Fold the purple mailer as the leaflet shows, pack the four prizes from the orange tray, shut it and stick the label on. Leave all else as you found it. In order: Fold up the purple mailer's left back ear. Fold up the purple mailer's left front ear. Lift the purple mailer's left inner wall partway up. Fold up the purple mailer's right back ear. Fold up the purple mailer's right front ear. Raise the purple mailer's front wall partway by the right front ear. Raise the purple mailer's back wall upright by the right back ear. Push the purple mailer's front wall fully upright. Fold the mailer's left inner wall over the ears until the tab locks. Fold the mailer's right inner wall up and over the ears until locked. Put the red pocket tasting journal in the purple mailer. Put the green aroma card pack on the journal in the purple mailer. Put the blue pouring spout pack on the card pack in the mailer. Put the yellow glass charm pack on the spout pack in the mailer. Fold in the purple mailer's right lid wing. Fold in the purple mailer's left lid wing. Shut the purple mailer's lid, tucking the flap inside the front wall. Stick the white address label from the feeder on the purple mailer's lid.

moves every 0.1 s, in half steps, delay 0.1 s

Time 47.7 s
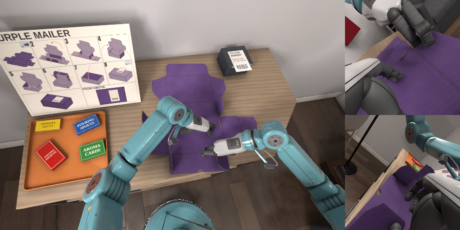C566 R546662284479598498402479493031t516515607i516578607m506543574e629639243 L532668307501600502400502493096t515508623i521395624m504390624e463632253

R490526501 Lm500500501
R486534500
R487532501 Lm500501501
R490522501 Lm500502501
hold
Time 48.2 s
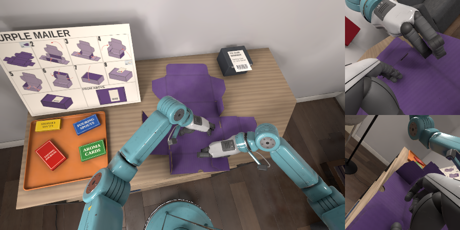C566 R543669284479598498402479493030t516516607i516578607m506543574e627640242 L532668307502600502400502494096t515509623i521395624m504391625e463632253

Lm500503501
Lt502499500m500503502
Rt500500499
Lm500504502
Lt502498500
Rt499500500 Lm501505502
hold
Lm501506502
hold
Lm500507502
R506476506
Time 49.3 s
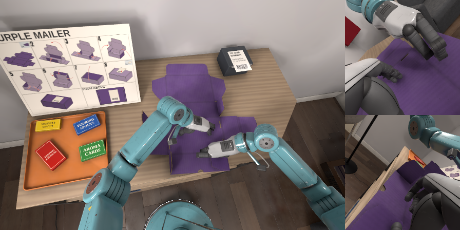C566 R543669284480598498402480493029t516516607i516578607m506543574e626641242 L532668307502600502400502494096t516510622i521395624m504391625e463632253

R513438510t500499500 Lm500508502
R520416511
R521418504
R527454476 Lm501509502
R534498440
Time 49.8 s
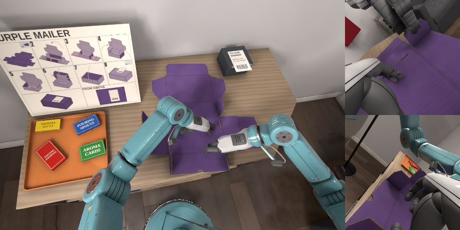C566 R547652285479598499402479493030t516516607i516578607m506543574e629636247 L532668307502600502400502494096t516510622i521395624m504392625e463632253

R536534418 Lt502497501
R533548421 Lm500510502
R524560445t502499500
R510556487
R502530516 Lm501510503
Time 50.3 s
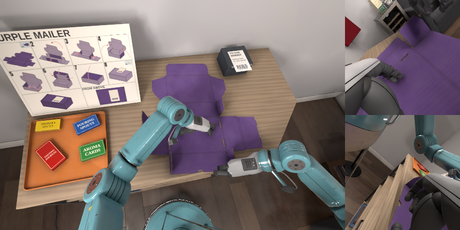C566 R555661268480598498402479493030t516516607i516578607m506543574e641636231 L533668307502600502400502494096t515511622i521395624m504393625e463632253

R497502525
R496484524
R496480521
R496478524 Lm501511502
R496476527
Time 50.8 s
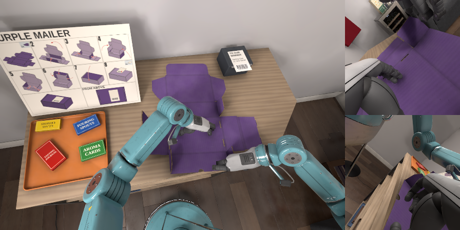C566 R554661273479598498402479493030t517516607i516578607m506543574e639636233 L532668307503600502400503494096t516511622i521395624m504392625e463632253

R496474533
R493472541t497501500
R492476551t496501500 Lm501512502
R492480559
R492488565t495500500
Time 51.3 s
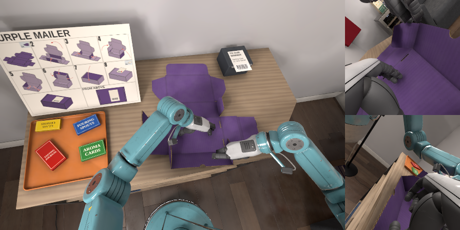C566 R552654281479598498402479493029t519516607i516578607m506543574e636635241 L532668307503600502400503494096t515511622i521395624m504393625e463632253

R492498568t494500500
R493508567
R493516564t495499500
R496516544
R497512520 Lm501513502
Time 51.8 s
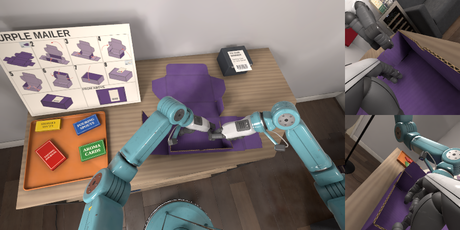C566 R551654297479598498402479493029t514517607i516578607m506543574e628633251 L532668307503600502400503494096t516511622i521395624m504393625e463632253

Rt499499500
Rt501499500
hold
Rt502499500
Rt502499500
Rt503499500
Lm501514503
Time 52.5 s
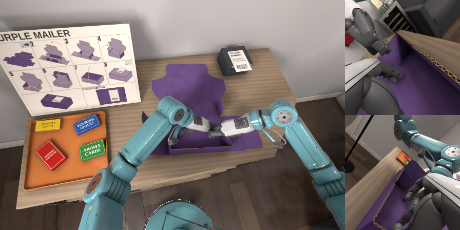C566 R551654298480598498402480493029t514516607i516578607m506543574e627632252 L533668307503600502400503494096t516511622i521395624m504393625e463632253

hold
Rt502499500
R500506500t502498501i500501501
R501482501t501491509i499507509 Lm501514502
R503448503t501485516i499512518
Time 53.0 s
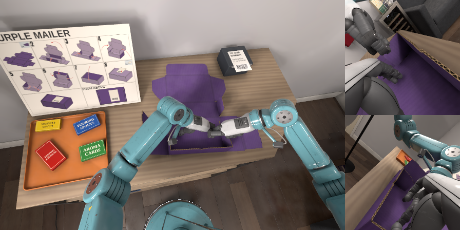C566 R551654298480598498402480493030t516516607i516578608m506543574e627632253 L533668307503600502400503494096t516511622i521395624m504393625e463632253

R518436513487514499500t495484516i500513516
R540450522472532495500t500491509
R560466531459548490500t500498503 Lt501496501
R567478535453556490500t501502500
R563486542449558492500t501501500 Lm501514502
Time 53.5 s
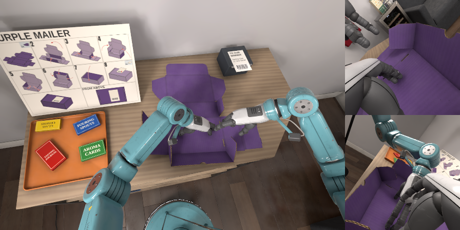C566 R558641302482597485403484516053t516500625i515593626m506543574e630626256 L533668307503600502400503494096t516511622i521395624m504393625e463632253

R550496549449556495500t499500500
R533504552450556499500
R517512554451558507500 Lm501515502
R505518558452558512500
R496524561452558514500
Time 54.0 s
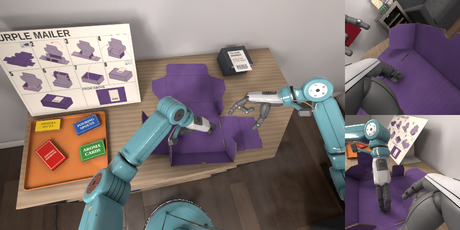C566 R569640311471585457421503561053t515501625i516593626m506543574e632622258 L533668307503600502400503494096t515511622i521395624m504393625e463632253

R491528561452558514500
R491530561453558513500
R489528559453560513500
R488526558453560513500
R489528557452558514500
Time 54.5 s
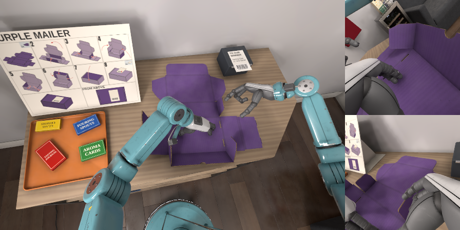C566 R566645328432554451464533587052t515501625i516593626m506543574e625624261 L533668307503600502400503494096t515511622i521395624m504393625e463632253

R489526557453558516500
R492520540468542510500
R496510518486520503500
Lm501515501
hold
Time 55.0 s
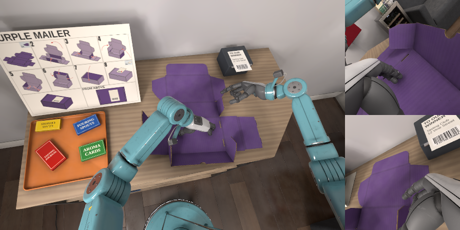C566 R563649339411533469494559580052t515501625i516593626m506543574e620625263 L533668307503600502400503494096t515511622i521395624m504393625e463632253

hold
Lm501513502
hold
R499502501 Lm501511502
hold
Lm501510502
Lt502496500m501510503
R499500501
Lm500509503
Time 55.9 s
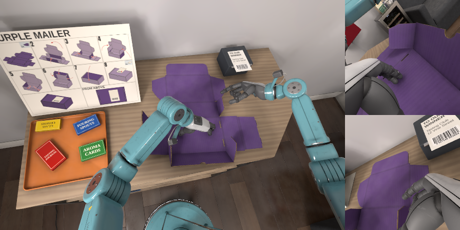C566 R563649339411533469494559581052t515501625i516593626m506543574e621625263 L532668307503600502400503494096t516511622i521395624m505395625e463632253

hold
Lt502497501
hold
Lm500509502
hold
Lm500508502
hold
Lm500507502
hold
hold
Lm499506502
hold
Lt503497501
Lm499505502
hold
hold
hold
Lm500504501
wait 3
Lm499503502
R499506501
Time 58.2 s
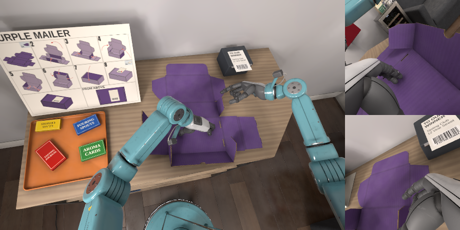C566 R563649339411533469494559581052t515501625i516593626m506543574e621625263 L532668307502600502400503494096t516510623i521395624m504395625e463632253

R492522500
R484536499 Lm499503502
R482542496 Lt504497500
R486538494 Lm499502502
R491524483
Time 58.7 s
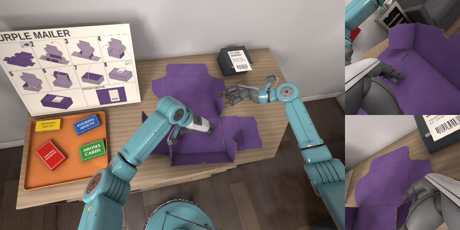C566 R560656338411533469494559581052t515501625i516593626m506543574e619628262 L532668307503600502400503494096t516509622i521395624m504394625e463632253

R498508473500502503500
R503492475501504504500
R501486479501504507500
R498482479503504508500i498495500 Lt503498501m499503501
R498480476501506510500i498493500
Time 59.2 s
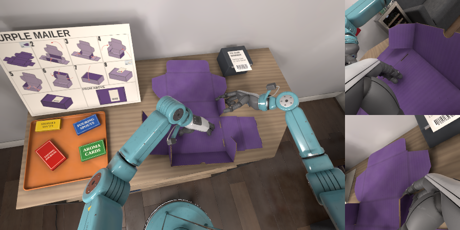C566 R559655333409530472494557582055t515501625i517599625m506543574e622632256 L532668307503600502400503494096t516509622i521395624m504394626e463632253

R500480472503506511500i497491501
R500480466503508514500i497490501
R498482459503508514500i497489501
R497486455503508514500i497488501 Lm498502501
R500492452503506511500i497489501e528514449 Lm498501501
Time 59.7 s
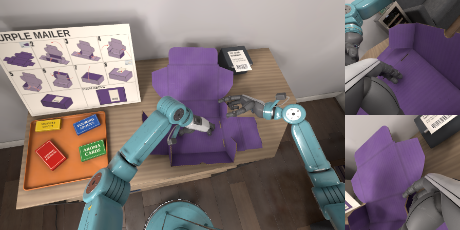C566 R559649325404521481494552585054t515501625i516595625m506543574e628637246 L532668307503600502400503494096t516510622i521395624m505394625e463632253

R501498448501502507500i497491501
R501506448501500504500
R501512450503500506500 L494516494
R503520452504502504500i497498500 L496472479
R501522456503502503500i497501500 L500428460m500502502
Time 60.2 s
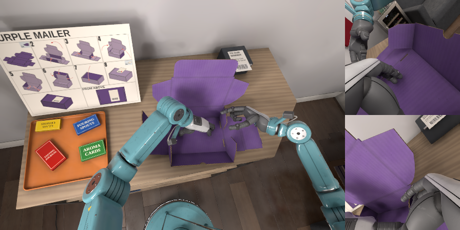C566 R559648313403516484494546588049t515501625i516585626m506543574e634640233 L532668306502600501400502494096t517508623i521395624m502393625e463632253

R501518470i497504500 L508404443503498503500t498502500m501500500
Ri497506499 L516420426507498501500t497503500
Ri497506499 L529452402514500503500t497503500m501499499
Ri497507498 L537478382520500503500t498502500m501499499
Ri497509498 L542492370523500503500t499502500
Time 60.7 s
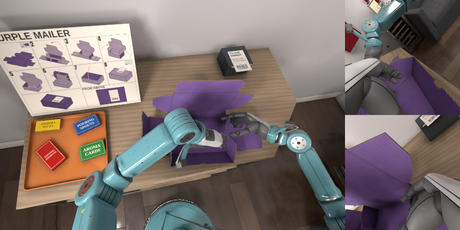C566 R559649308402516486494544590049t515501625i515586626m506543574e636642226 L536650286499600509400500493096t516511623i521395624m504394626e458633251

Ri496509498 L540504380521500501500
R500512500i496510498 L526534431511502500500
Ri496510498 L510560482
Ri496510498 L500564508
Ri496511498 L497548514
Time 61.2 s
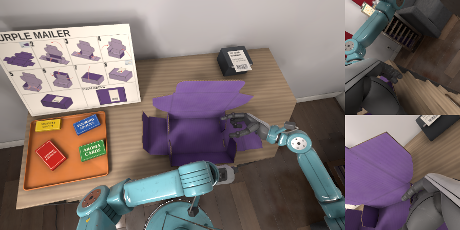C566 R559649308402516486494544590050t515501625i515589626m506543574e636642226 L543655267498598521400500493096t515512623i521395624m504394625e458641242

L499520521
Ri496511497 L499498530
L497484537
Ri496511497 L497478540
L497480542
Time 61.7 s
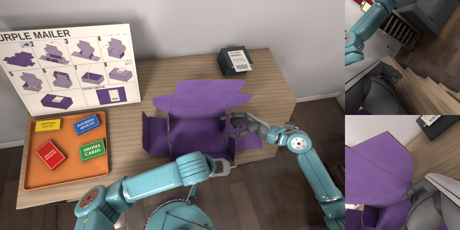C566 R559648308402516486494543590051t515501625i515591626m506543574e636642226 L542659274499598521400500494096t515512623i521395624m505394625e457641242

Ri496512497 L499488544
L496492544m498500500
L497496540
L497500525
Lm497500501
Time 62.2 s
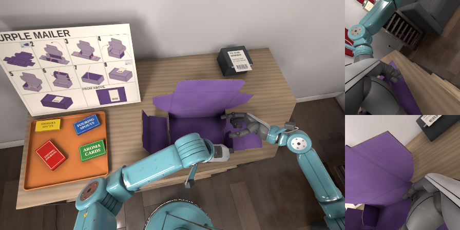C566 R559648308402516486494543590053t515501625i516594626m506543574e636642226 L542656283499598520400500494096t515512623i521395624m505393625e458637248

Ri495508497
Lm497501501
hold
R503516503497498500500i495507497
R504522499513496501500
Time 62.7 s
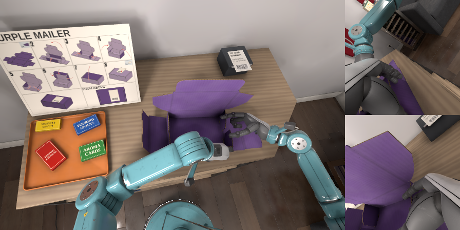C566 R559648308402516486494543590053t515501625i516594625m506543574e636642226 L541656284499598521400500494096t515512623i521395624m505393626e459636248

R504530496531496503500 Lm497501500
R504534496540496503500
R504536496541494504500
R503536500540496505500
R500536500535498504500i494504499 L500498500t500497501i500507502m500503500
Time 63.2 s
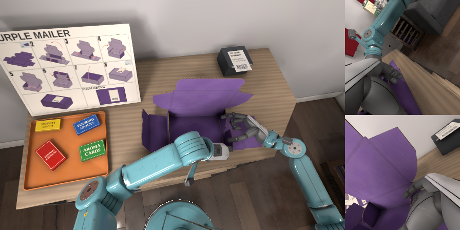C566 R559653307402517487488510599054t515501625i516596624m506543574e630647220 L541656284499598521400500494096t515512623i521395624m503394626e459636248

R500528500521500501500i495502500 L493478490t500492501i500513501m501508499
R500524500i495500500 L480456480t500489501i500516501m501511499
Rt490500500i498496501 L448444479t500489501i500512500m501512500
Rt490506500i500488501m500500499 L414442485t500488500i500511500m500513500e438486492
Rt491514500i501481501m500500497 L392444492t500488500i500512500m500513500
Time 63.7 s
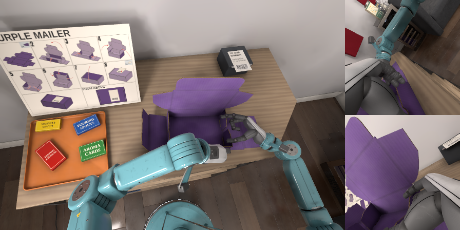C566 R560654307402517489488496599054t526501625i515596625m506543574e624650218 L534646280499598521400500493077t515500625i521411625m504406625e455634249

Rt491520500i501476500 L387450495499500496500t500489500i500505500m500512500
Rt490513500i499485501m500500497 L381458501498500484500t500489500i500505500m500505500
Rt490503500i498497500m500500497 L377468505497502472500t500497500m500505500
Rt490495500i498506500m500500497 L374476511497502463500t500497500i500503500m500504500e402492397
Rt490493500i498507500m500500497 L374482516498502462500t500501500i500501500m500501500e422492397
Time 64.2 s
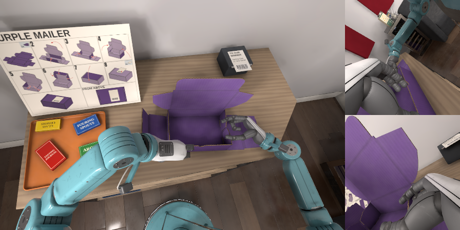C566 R560655307402517489488496599031t525515625i517579626m506544570e625650218 L504635280513597520401515494051t515487625i521421625m504419625e430630237

Rt490492500i498507500m500500497 L380492530500500466500t500492499i500506499m500502500e449494418
Rt490492500i498507500 L389504547503498472500t500499500i500501500
Rt490492499i498507499m500501500 L400518567505498475500t500494500i500504500m500503500
Rm500500502 L410530580508496477500t500501500i500497500m500501500
Rt490494499i498505499m500500503 L417540584510496479500i500498500
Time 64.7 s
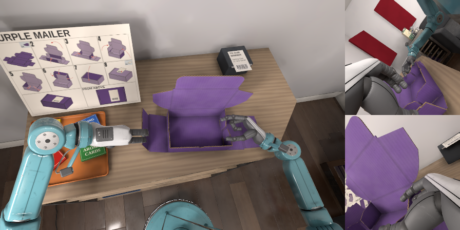C566 R559655307402517489488496599042t526508625i517586626m506544567e625650218 L475634291540589523410542495044t515483624i521425625m504423625e418629219

Ri498505499m500500503 L427548580510496482500m500499500
Rm500500503 L455562565506496489500
Rt489496500 L485576550
Rm500500502 L506588537
L514586528
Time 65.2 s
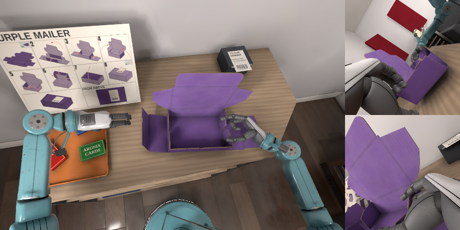C566 R559655307402517489488496599047t526504624i518589626m506544571e625650218 L463649307550582529415553495046t515484624i521423625m504422625e425632227

Rm500500501 L511558517
Rm500500501 L506522508
hold
L500500503500500500500
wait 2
L540510511
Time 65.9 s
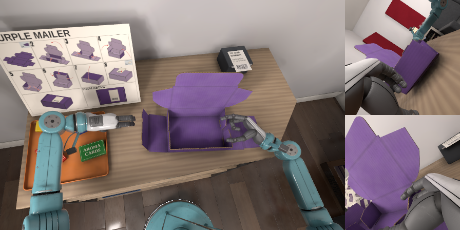C566 R559655307402517489488496599048t526504624i518589626m506544573e625650218 L465659310549582529415553495046t515484624i521423625m504422625e429634230

L578514518499502499500
L582494516500502494500
L564466509500502489500
L559460505501500484500
L562466505501500484500
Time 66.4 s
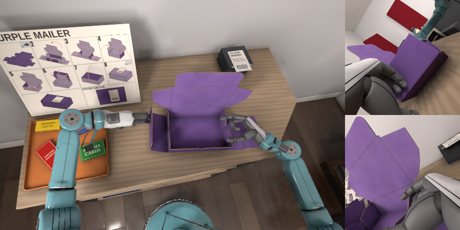C566 R559655307402517489488496599048t526503624i518589626m506544573e625650218 L480657313553580528417556496046t515484624i521423625m504422625e435637232

L571478505500500486500
L574488505500500486500i500498500
L574502505500500486500i500497500
L571512505501500490500
L559514505501500507500
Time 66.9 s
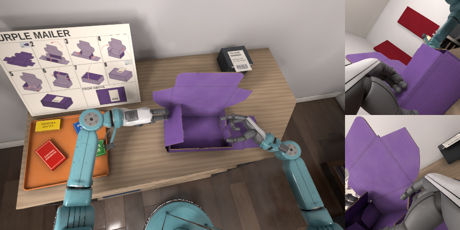C566 R559655307402517489488496599048t526503624i518589626m506544573e625650218 L498651314563572529426567496046t515484624i521423625m504422625e443642233

L542514505499500527500t500499500e497490514
L525512505497500537500i500501500m500501500
L514514506497500540500i500502501
L511516506499500541500
L511518506499498538500i500500501m500499500
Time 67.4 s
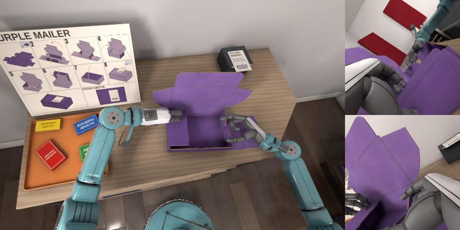C566 R559655307402517489488496599048t526503624i518589626m506544573e625650218 L507655314546584528413549496046t515483624i521421625m504423625e444640237

L506528503503498523500t500496500i500502500m500501500
L501538501510496507500t500493499i500504499m500502500
L499534499514496506500
L499520499516494510500t500494499i500505499m500502500
L500514497518494513500t501495500i500504500m500502500
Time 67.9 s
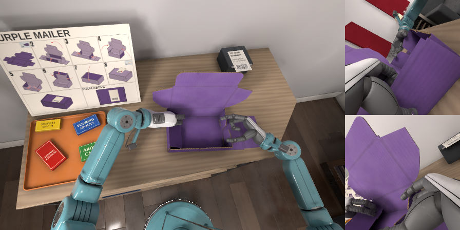C566 R559655307402517489488496599048t526503624i518589626m506544573e625650218 L508661315529589534406532495040t515479624i521424625m504425625e444639237

L499514499518494513500t501494500i500505500m500503500
L499514499517496514500t501494500i500505500
L497510500517496517500t501492499i500506499m500504499
L497510500519496518500t501492499i500507499m500504500
L497512500517496517500t501491498i500508498m500505499
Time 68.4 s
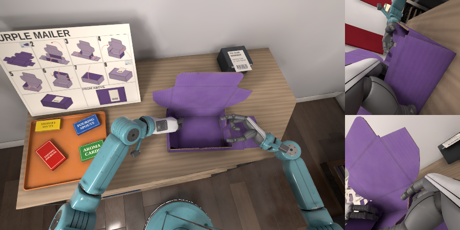C566 R559655307402517489488496599048t526503624i518589626m506544573e625650218 L507664314516585550402521495031t515474624i521428625m504428625e442641232

L496512499514498517500t501491498i500509499
L494510500513498518500t501490497i500510498m500505499
L494510500513498518500t501490498i500510498
L493510501513500515500t502490498i500510498m500505499
L494510503510500513500t502490498i500510498
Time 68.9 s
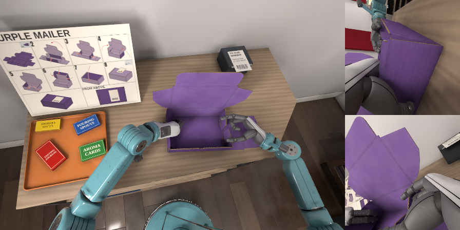C566 R559655307402517489488496599048t526504624i518589626m506544573e625650218 L506665314502579562400506495020t515467622i521432624m504433624e441643230

L496512504510500510500t502489497i500511498m500505499
Lt502489497i500512498m500506499
L496510504503500503500t502488496i500512497
L497512503510500501500t502486495i499512496m500506498
L499516501521500501500t502484494i499512496m500506498
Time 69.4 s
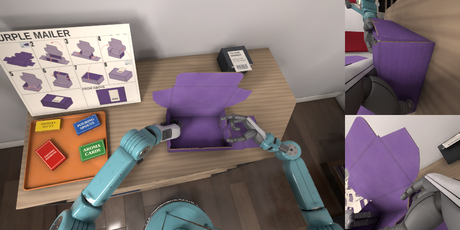C566 R559655307402517489488496599047t526504625i518589626m506544573e625650218 L505665314497574567400500496012t515464622i521437624m504438624e441643228

L499522501528500503500
L499530499531500503500t501483494
L497534497525502503500t499482494i500507498
L499534496t498481493m500501500
hold
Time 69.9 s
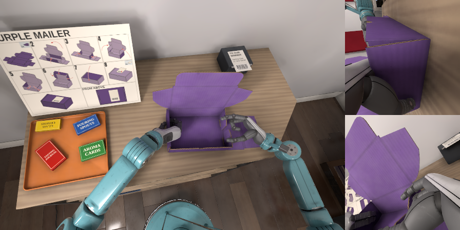C566 R559655307402517489488496599047t526504625i518589626m506544573e625650218 L505664315494564577400500493006t519465623i521445622m504443622e442646223

L499532499511508500500t499486495i500504498
L499524501493508499500t500495499i500501500
L497516503477506497500t501501500i500499500m500499500
L499510504483506497500t503502500i500499500m500498500
L499500504494504497500t503502500i500498500m500497500
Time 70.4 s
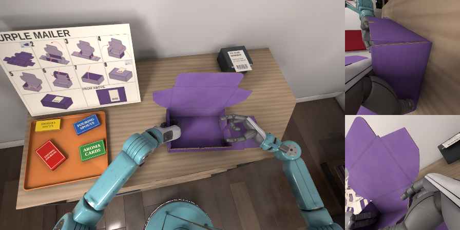C566 R559655307402517489488496599047t527504625i518589626m506544573e625651218 L505665314494570571400499493006t516465623i521444623m504443622e441644227

L500480497491502497500t501502500i500498500m500497500
L500456492480502497500t500506500i500493501m500493501
L500434489463502497500t498513501i500484502m500487502
L500422486450500496500t497513501m500487502e513456572
L498414484442500496500t497510501m500490502e523448582
